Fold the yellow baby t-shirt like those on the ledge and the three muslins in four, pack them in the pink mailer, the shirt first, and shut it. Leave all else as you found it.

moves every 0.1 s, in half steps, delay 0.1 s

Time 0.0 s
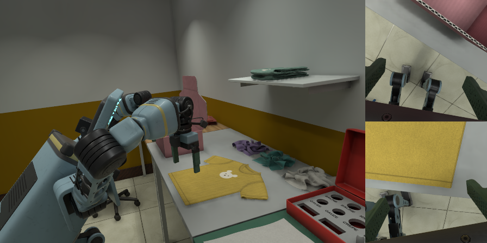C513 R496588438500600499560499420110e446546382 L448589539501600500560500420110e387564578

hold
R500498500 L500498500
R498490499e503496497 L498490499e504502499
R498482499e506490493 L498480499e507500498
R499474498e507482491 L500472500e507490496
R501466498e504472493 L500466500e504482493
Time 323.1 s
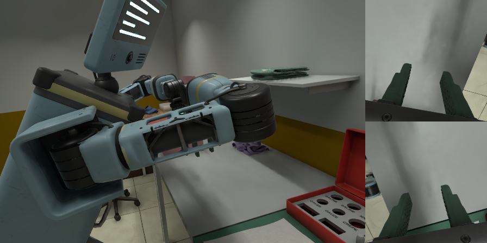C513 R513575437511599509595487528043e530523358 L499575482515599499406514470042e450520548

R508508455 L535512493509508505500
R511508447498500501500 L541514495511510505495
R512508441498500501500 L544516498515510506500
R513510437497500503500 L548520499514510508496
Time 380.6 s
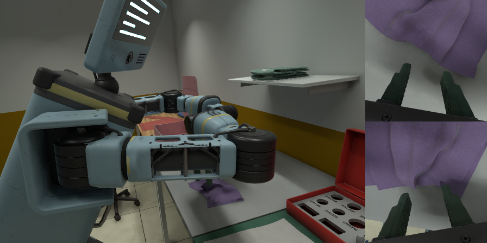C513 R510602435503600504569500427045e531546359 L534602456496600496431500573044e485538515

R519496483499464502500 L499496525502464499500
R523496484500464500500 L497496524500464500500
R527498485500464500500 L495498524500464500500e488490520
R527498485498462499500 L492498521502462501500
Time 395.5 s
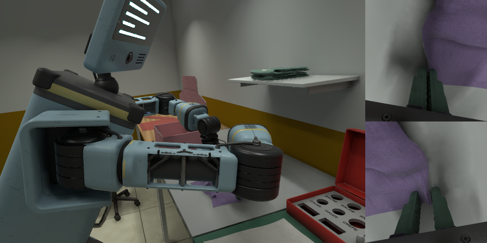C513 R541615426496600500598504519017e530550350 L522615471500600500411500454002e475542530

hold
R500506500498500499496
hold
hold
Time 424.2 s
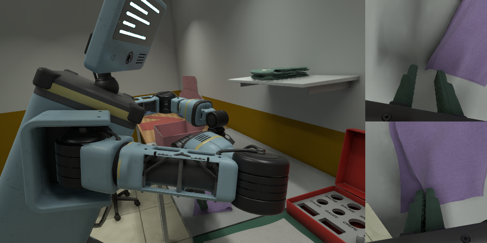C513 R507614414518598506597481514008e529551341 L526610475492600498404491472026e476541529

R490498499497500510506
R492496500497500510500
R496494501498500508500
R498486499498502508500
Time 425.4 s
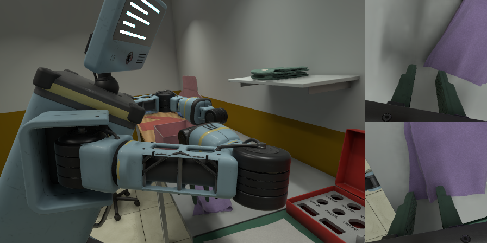C513 R506607415504600502598495521029e529548341 L526608474493600498406493467029e476539529

R507490504499484504503 L491490493501490498504
R511494505501478504500 L490494491501484498500
R513496506501474502505 L486496490501476498500
R516496509501470502500e501490498 L480496488501472498500e496490505
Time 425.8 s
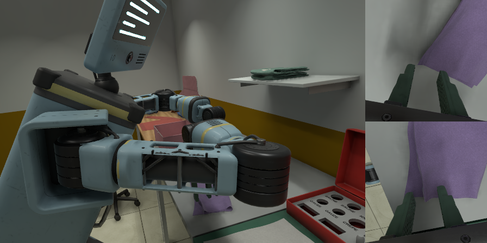C513 R507605415502600501595498532032e529546341 L524606473495600498409494459033e475538530

R522496512503468503503e500488500 L475496487501470498505
R525496515503466503500 L470496481501468498500
R527498516503466503503 L467498478501468498503
R528498518503464503500 L465498478501468498500
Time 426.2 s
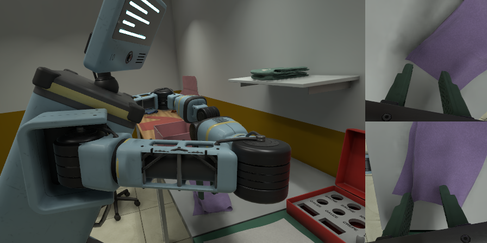C513 R512604418499600503584499554038e529544341 L519605469497600498420496440038e474536531

R528498518501464504503 L463498477499468498503
R528498520501464502500 L463498475499468498500
R527498522503464503503 L466500474501468498503
R527500522503464503500 L469500471501468498500
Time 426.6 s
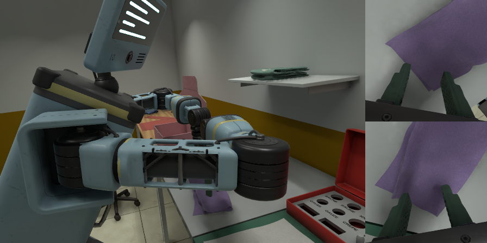C513 R518604422495600503567501574044e530545343 L511604464500600497437497423044e473536532

R525500523503464505500 L473500472501468498500e510494488
R523502529503466505500 L476502468499468498500
R521504535503468503503 L479504465499470496504
R518506538503468503500 L482506462501472496500
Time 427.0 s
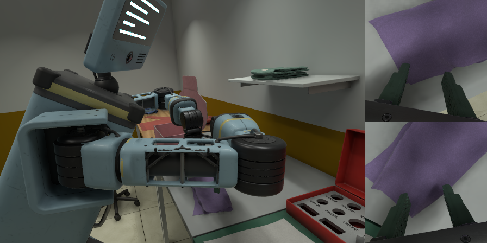C513 R523604427491599503545501589047e530545348 L505604458502600497457498410047e475536530

R516508538503468505500e502500538 L484508460501472496500
R511508534503470505500 L489508464501472496500
R506508531503472503500 L494508469501472496500
R501508527502474501500 L499508475501474498500
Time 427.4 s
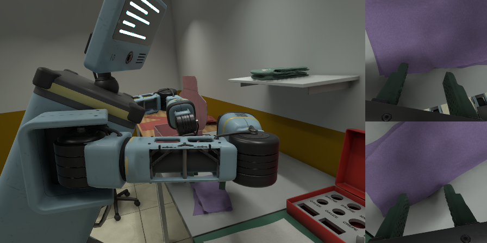C513 R527606435486599502523501597050e531546357 L502606449506600499477500403051e479537524

R500506523502476501503 L502508478500476500500
R498506520502478501500 L503506480500478500500
R498508516500480500500 L503506482500480500500
R498506516501482498500 L502506484500482500500
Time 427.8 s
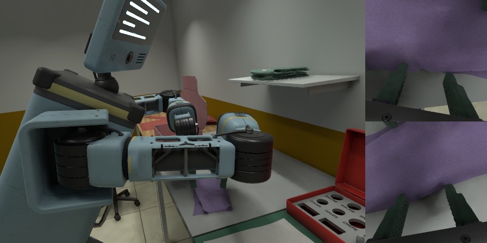C513 R527607440485599501505500600053e530548363 L502607444507600500495501400051e483539519

R498506514501482498500 L502506486498482499500e508498486
R497506512500484500500 L503506488498484499500e505500489
R497504510500488500500 L502504492500488500500
R498502506 L502502494
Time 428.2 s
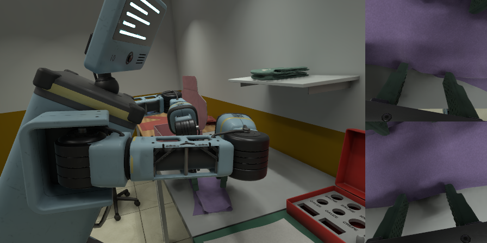C513 R526609443485599499491500600053e530548367 L502609441507600501509500400051e484539516

hold
hold
hold
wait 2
R499506498499502502500 L504506501501502498500
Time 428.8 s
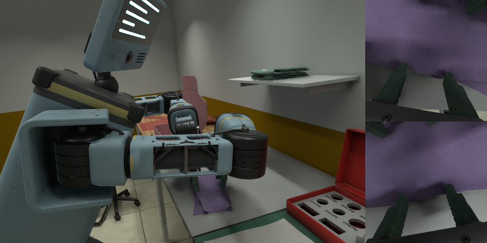C513 R526609444485599498489500599053e530548368 L503609441507600501511500401051e485540515

R497514495500504506500 L506514502501502496500
R495520495500502508500 L508520500501502496500
R497520495498500506500 L508520500499502496500
R497518497 L506518500499500496500
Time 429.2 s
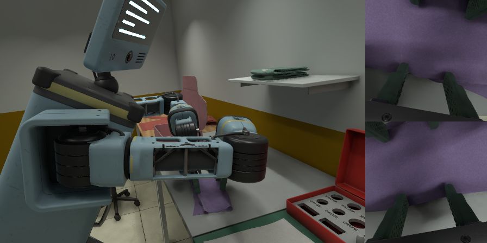C513 R525612443482598499490500600053e529550367 L504612441509600501510500400051e485541515

R498518499499500502500 L502518501
R500514500 L502514501501500498500
R500510500500500500497 L502510501
hold
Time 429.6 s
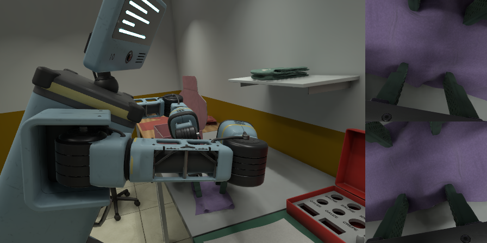C513 R525615443480598498490500600053e529552367 L505615441511599501510500400051e485543515

R500508500
R500508500500500500497 L502510501500500500496
hold
hold
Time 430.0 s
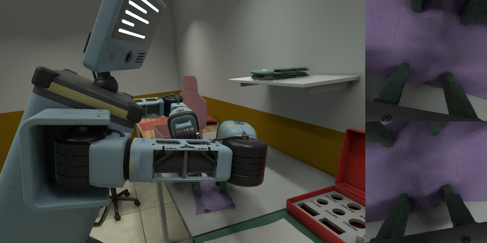C513 R525615443481598498490500600048e529552367 L505615441511599501510500400047e485543515

hold
R500508500502500501495 L500510500500500500495
hold
R500508500501500502496 L499510502500500500496
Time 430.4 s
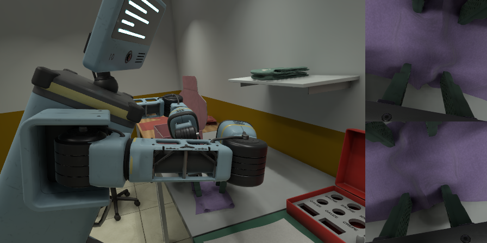C513 R525615443481598498490500600043e529552367 L505615441511599501510500400043e485543515

hold
R500508500500500500495 L501510502500500500495
hold
R500508500502500501496 L501510502499500502496
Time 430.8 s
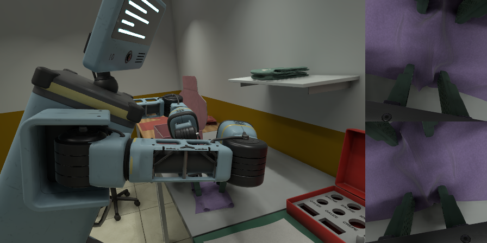C513 R525615443480598498491500600035e529552367 L505615441512599501509500400034e485543515

hold
hold
hold
hold
R500508500500500500496 L500510500500500500496
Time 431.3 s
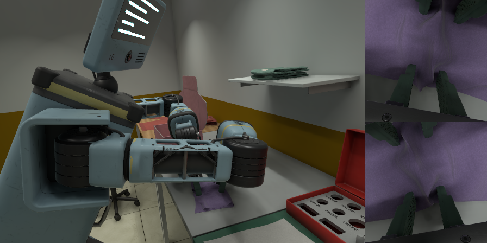C513 R525615443480598498491500600031e529553367 L505615441511599501509500400031e485543515

hold
hold
hold
R500508500500498500495 L499510502500500500495
hold
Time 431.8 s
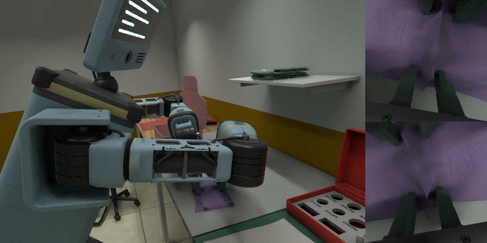C513 R525615443480598498491500600027e529553367 L505615441511599501509500400027e485543515

hold
hold
R500508500500500500496 L499510502500500500496
hold
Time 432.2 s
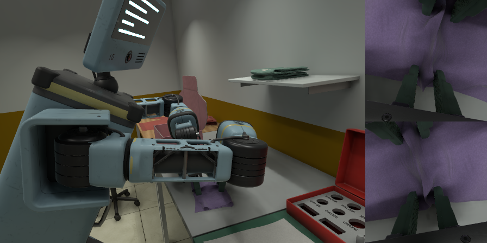C513 R525615443481598498490500599020e529552367 L505615441511599501509500400019e485543515

hold
hold
R500508500499500502494 L500510500500500500495
hold
hold
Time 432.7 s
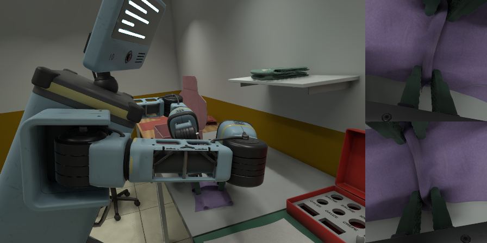C513 R525615443480598498490500599015e529553367 L505615441512599501509499400015e485543515

hold
R500508500500500500496 L499510502499500502495
hold
hold
hold
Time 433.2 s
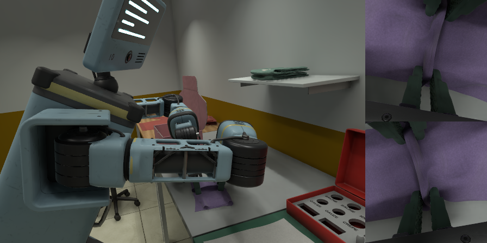C513 R525615443480598498490500599013e529553367 L505615441511599500509499400013e485543515

R501508498500500500494 L499510502502500501494
R501508498500500500494 L499510502502500501494
hold
hold
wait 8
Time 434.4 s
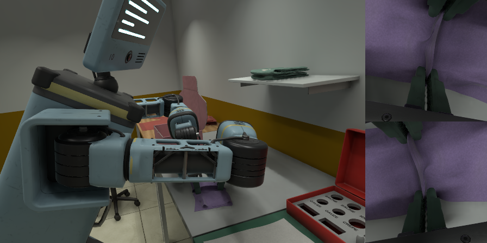C513 R524615443480598499490499599005e529553367 L505615441511599501509500400005e485543515

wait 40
R501500498498502499500 L501502502500500500500
R501492498 L501492502
R502482499501502498495e505482497 L499482502501502498500
R502474499501504496500 L500476500501504496495e502476501
